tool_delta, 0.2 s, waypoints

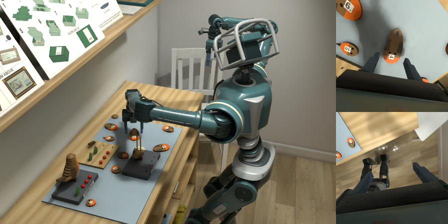R 253 792 1812, 0 100 0, 45 0 89, 110. L -154 1079 1544, 0 100 0, 100 0 7, 67. Base. Camera 1979, 1 53 85, 100 -2 0

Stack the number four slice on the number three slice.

R500500500 L500500513 B500500500
